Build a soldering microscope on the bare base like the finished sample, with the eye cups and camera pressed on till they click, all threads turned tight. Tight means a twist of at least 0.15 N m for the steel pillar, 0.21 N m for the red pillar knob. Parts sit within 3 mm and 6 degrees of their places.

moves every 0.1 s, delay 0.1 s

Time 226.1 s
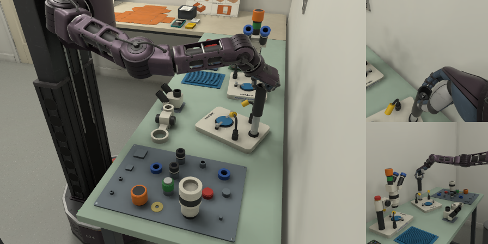C536 R563613447502590544600499497027t512518604i520558605m505559605r491536547l482535543e472579428

R499523500514500500500
R499523500511500499500t502516496i498492498m500492498
R499524500t502518495i499491497m500491497
R499524501502500500500
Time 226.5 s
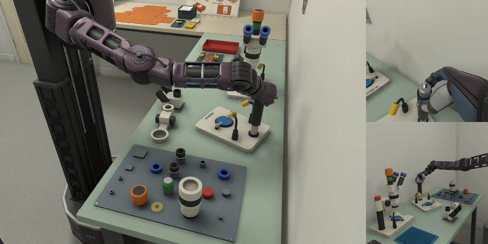C536 R563623447503579561600499497027t513519604i519558605m505559605r491536547l482535543e472586431

R499518502i499491498
R498512502m500491498
R498507501
hold
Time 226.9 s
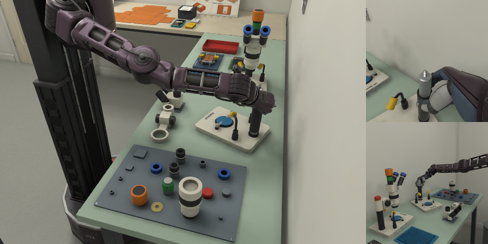C536 R562630447503579561600499497027t513519604i520558606m506559605r491536547l482535543e474588435

hold
hold
hold
hold
R499500501
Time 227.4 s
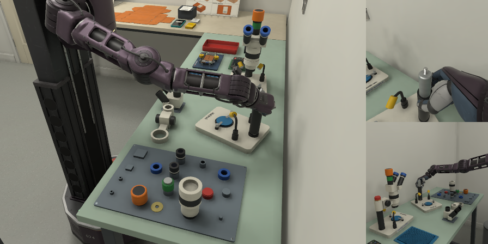C536 R562630447502579561600499497027t512519604i519558606m506559605r491536547l482535543e474588436

R499501501
R499502501
R499502501
R499502501
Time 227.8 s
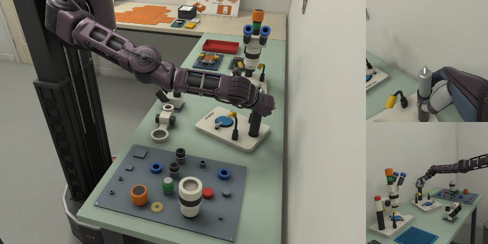C536 R563631447502579561600499497027t512519604i519558606m506559605r491536547l482535543e475588437

R499502502
R499502502
hold
R499499501
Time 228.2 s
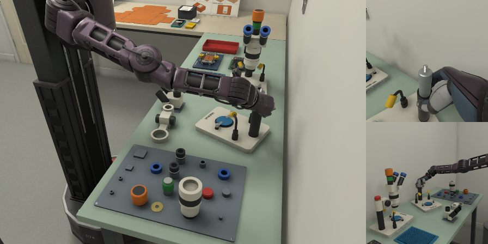C536 R563632447503579561600499497027t513519604i520558606m506559605r491536547l482535543e475588437

hold
hold
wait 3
Rt501509499i500495499m500495499
Rt499500500i500499500m500499500
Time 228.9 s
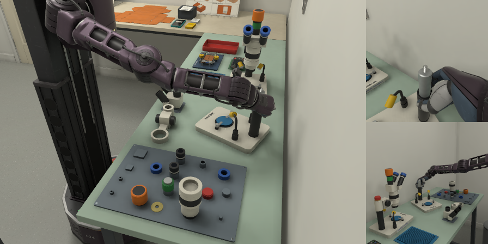C536 R563632447502579561600499497027t513519604i520558606m506559605r491536547l482535543e475588437

Rt500498500i500502500m500502500
Rt500497500i499505500m500504500
Rt500490500i499513500m500511500r500500501l500500501
Rt500479500i500523499m500522500r500500503l501498504
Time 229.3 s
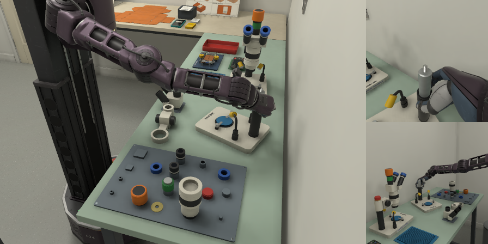C536 R563632447502579561600500497033t513516604i519562606m506562605r491536547l482535543e475588437

Rt500476499i500525498m500525500r500499503l500499503
Rr500498505l501498504
Ri500507499r500499503l500499503
Rr500500503l501499503
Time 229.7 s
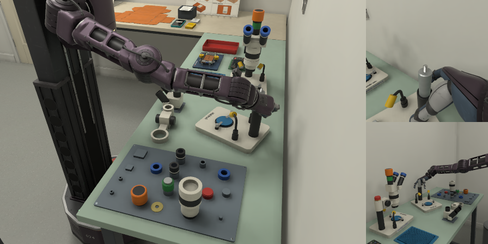C536 R563632447502579561600500497080t513491604i519588604m506588605r491535552l482533547e475588437

Rr500500502
hold
Rr500500501l500500501
Rr500500501
hold
Rr500499501
R499498502
R499494502
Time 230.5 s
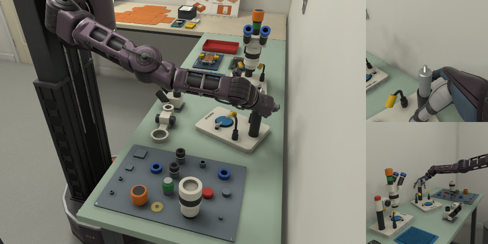C536 R563632447502579561600500497080t513490603i519588604m506589605r491534555l482533550e475588437

R499488499
R498481496499501500500
R493475491498503500500
R486473483497505500500
